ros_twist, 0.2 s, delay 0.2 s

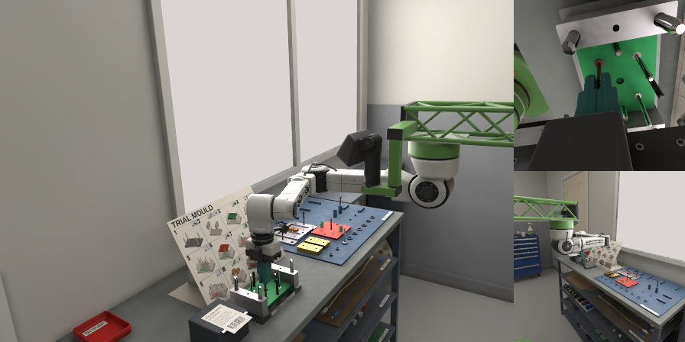R 691 389 101, 1 0 -100, 100 0 1, 4. Base. Camera 59 1229 717, 58 -77 -26, -81 -59 -6

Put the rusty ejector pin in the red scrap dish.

twist: {linear: {x: 0.012, y: -0.027, z: 0.209}, angular: {x: 0.00, y: 0.00, z: 0.00}}
gripper: {position: 0.000}
cmd_vel: {linear: {x: 0.000, y: 0.000}, angular: {z: 0.00}}
